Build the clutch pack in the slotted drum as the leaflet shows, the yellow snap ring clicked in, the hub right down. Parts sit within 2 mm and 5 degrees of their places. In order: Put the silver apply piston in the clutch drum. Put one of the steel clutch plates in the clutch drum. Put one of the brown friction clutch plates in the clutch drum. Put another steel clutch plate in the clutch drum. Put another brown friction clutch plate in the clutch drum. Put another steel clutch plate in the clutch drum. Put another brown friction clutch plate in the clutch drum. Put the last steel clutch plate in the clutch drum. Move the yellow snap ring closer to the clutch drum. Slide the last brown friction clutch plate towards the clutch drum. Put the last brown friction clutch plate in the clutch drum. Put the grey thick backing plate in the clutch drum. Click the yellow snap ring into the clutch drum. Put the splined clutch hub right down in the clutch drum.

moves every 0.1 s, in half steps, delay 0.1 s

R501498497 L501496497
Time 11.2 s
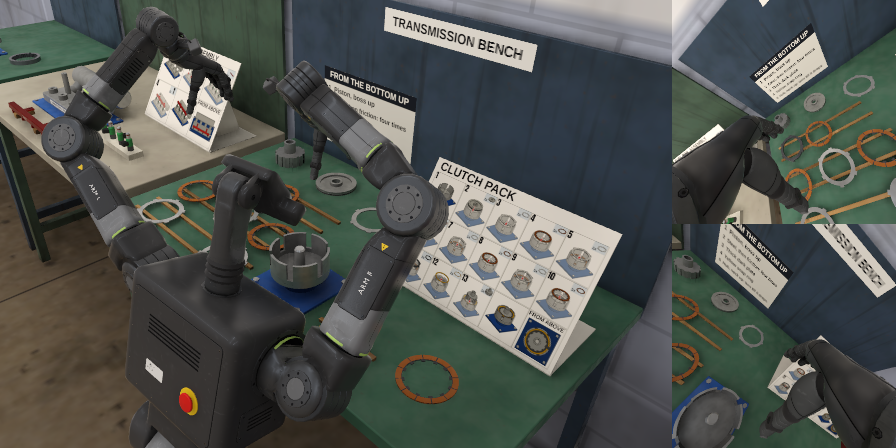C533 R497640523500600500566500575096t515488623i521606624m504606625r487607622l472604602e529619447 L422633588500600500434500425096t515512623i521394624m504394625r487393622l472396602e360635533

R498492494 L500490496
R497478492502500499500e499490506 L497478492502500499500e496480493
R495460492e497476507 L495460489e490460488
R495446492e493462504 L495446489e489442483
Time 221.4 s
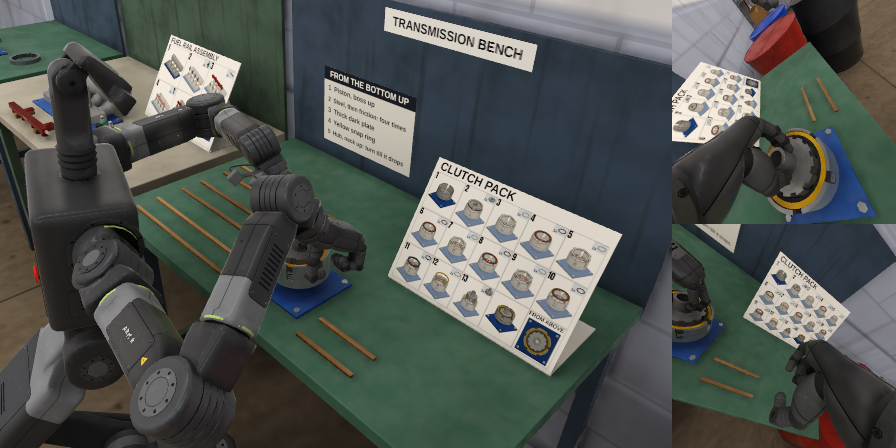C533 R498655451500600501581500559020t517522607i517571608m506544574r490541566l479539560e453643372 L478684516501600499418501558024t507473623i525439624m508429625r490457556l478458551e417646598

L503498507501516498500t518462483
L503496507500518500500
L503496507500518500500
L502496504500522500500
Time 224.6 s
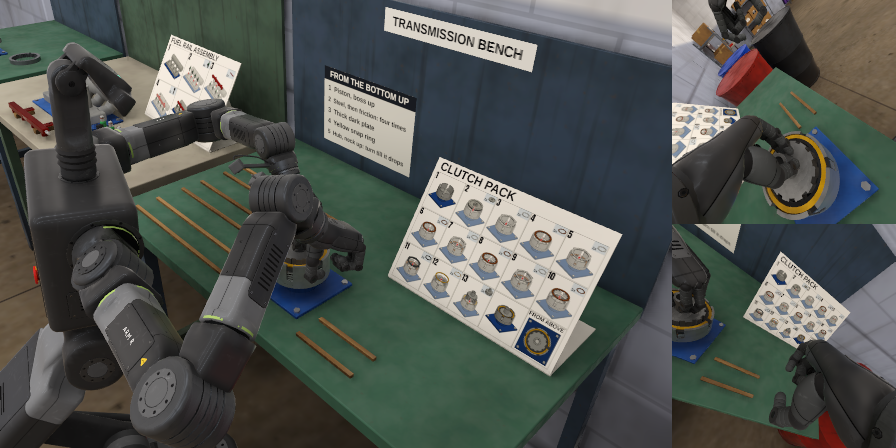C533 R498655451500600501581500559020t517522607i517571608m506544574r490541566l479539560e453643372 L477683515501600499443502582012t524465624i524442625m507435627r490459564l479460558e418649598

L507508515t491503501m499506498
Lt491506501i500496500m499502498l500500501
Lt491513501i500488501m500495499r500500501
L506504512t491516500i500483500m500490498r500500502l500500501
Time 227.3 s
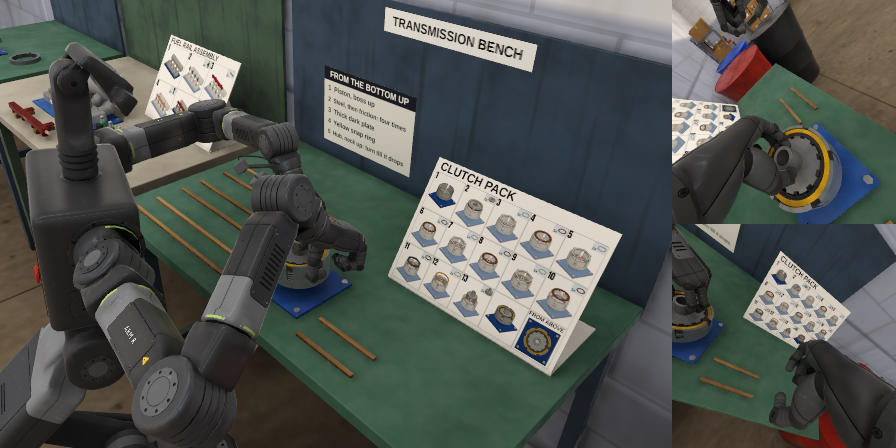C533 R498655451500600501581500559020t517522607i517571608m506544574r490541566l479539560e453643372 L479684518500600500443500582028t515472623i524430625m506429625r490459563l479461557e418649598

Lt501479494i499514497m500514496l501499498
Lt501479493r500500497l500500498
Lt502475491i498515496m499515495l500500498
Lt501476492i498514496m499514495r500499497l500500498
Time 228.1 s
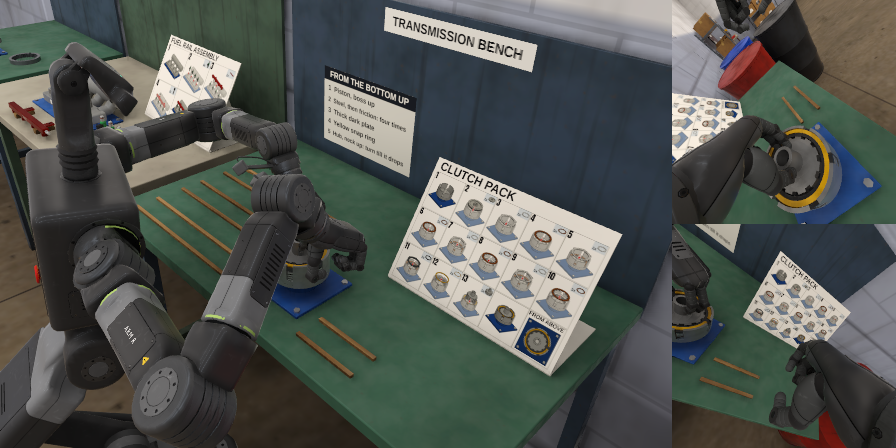C533 R498655451500600501581500559020t517522607i517571608m506544574r490541566l479539560e453643372 L479684517500600500435500576027t513473624i524432625m507430625r490458557l478459552e417648598

L498504503501472498500t505467486i497517494m498519492l500499499e496484502
L499504504500482500500t508463484i497519494m498522491r499499499
L501504506500494500500t510463484i497518494
L499504504500508500500
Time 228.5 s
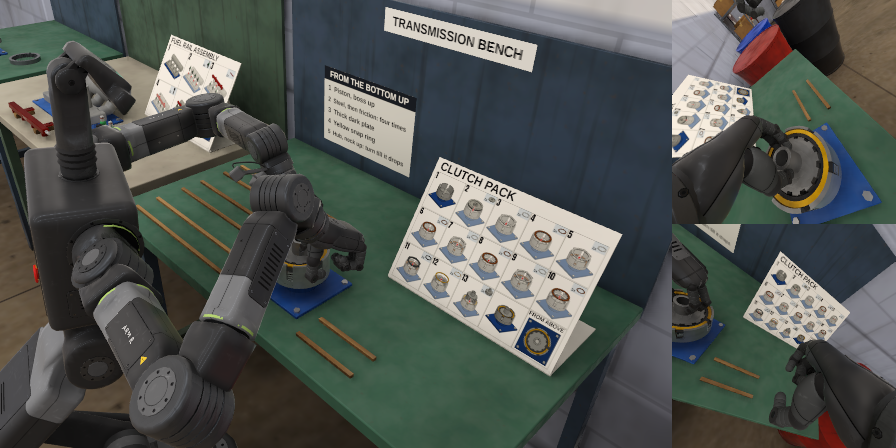C533 R498655451500600501581500559020t517522607i517571608m506544574r490541566l479539560e453643372 L478684517501600500426500567026t510472623i525433625m505430625r490457556l478458551e417646599

L499504504500518500500r500499500
L499504504501522503500
L498504503501522503500
L499506502500522500500t508463483i496520493
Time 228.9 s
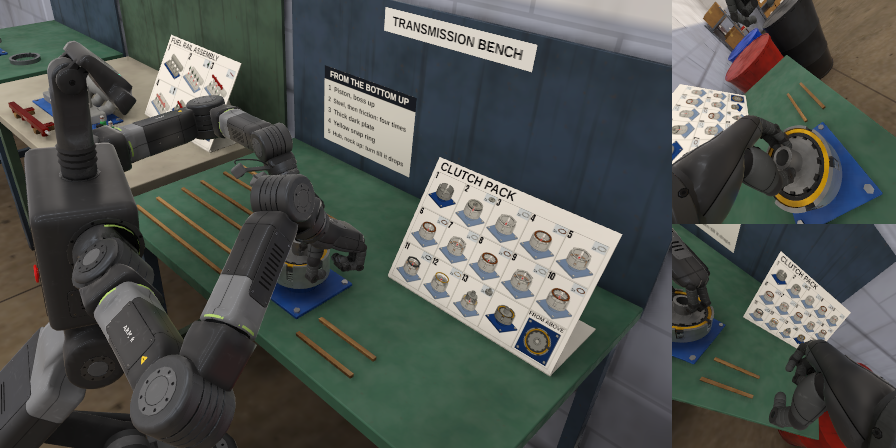C533 R498655451500600501581500559020t517522607i517571608m506544574r490541566l479539560e453643372 L479684518500600500435500576026t514473624i525432625m505431625r490457556l478458551e417647598

L497506501500522500500
L496506502500522500500
L497506501500522500500
L496506499500522500500t503464484i497522493m501519492
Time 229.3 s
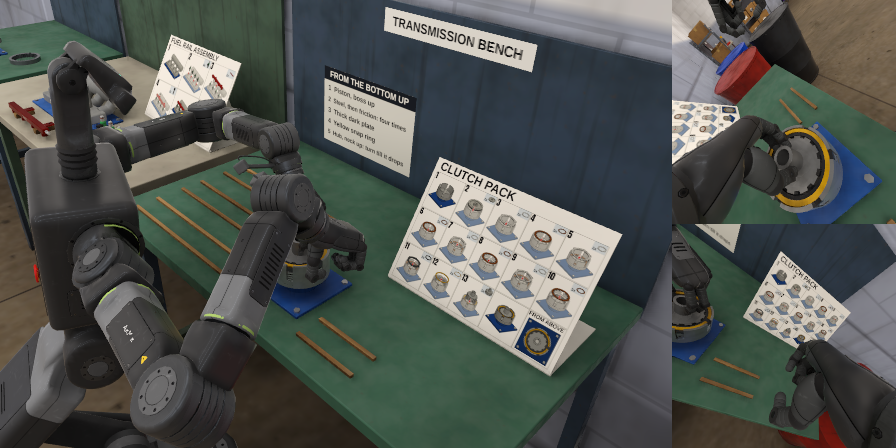C533 R498655451500600501581500559020t517522607i517571608m506544574r490541566l479539560e453643372 L479684518501600500447500585026t518472624i524431625m504432625r490457556l478458551e418649598

L496506499500522500500
L496506499499524502500t500464484
L496506499499526502500
L494508498502518501500
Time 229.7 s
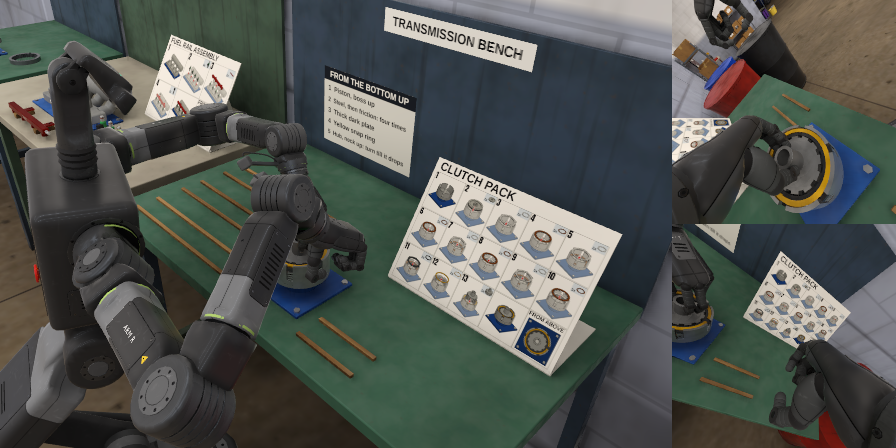C533 R498655451500600501581500559020t517522607i517571608m506544574r490541566l479539560e453643372 L479684518501600500460501592026t521473624i523431625m505433625r490457556l478458551e419651596

Lt496464483
L493508500500494500500
L493508500499484502500t494463483
L493508500500480500500e494490508
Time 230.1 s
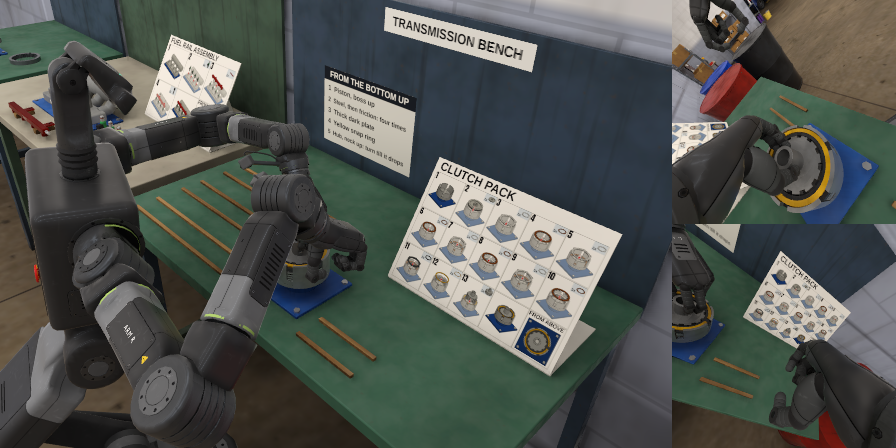C533 R498655451500600501581500559020t517522607i517571608m506544574r490541566l479539560e453643372 L479684518501600500457500590026t520473623i522431625m505432625r490457556l478458551e419651597

L494508501500480500500
L496506502500480500500t496464484
L497506501502482501500
L497508501502488501500
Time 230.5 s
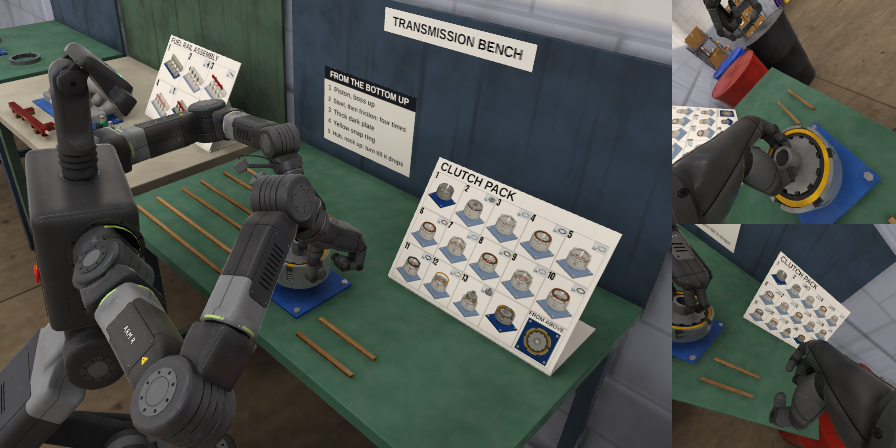C533 R498655451500600501581500559020t517522607i517571608m506544574r490541566l479539560e453643372 L479684517501600500444500583027t515473623i523432625m505431625r490457556l478458551e418649598

hold
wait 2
L498506503500500500500
hold
hold
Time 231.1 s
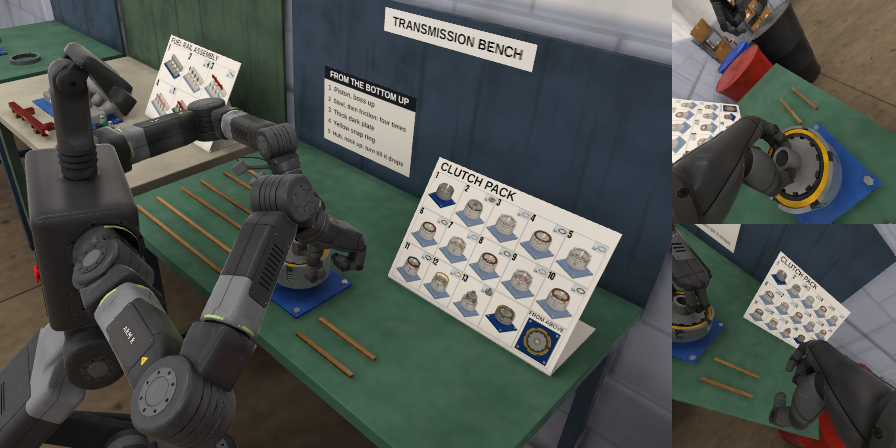C533 R498655451500600501581500559020t517522607i517571608m506544574r490541566l479539560e453643372 L478684517501600500442500581027t514473623i523432625m505431625r490457556l478458551e417648598

hold
Lt499481494i499510497m501510496
Lt500501500i500501500m500501500
Li500499500m500499500
Lt500501500i500499500m499499500
Lt500501500i500498500m500498500
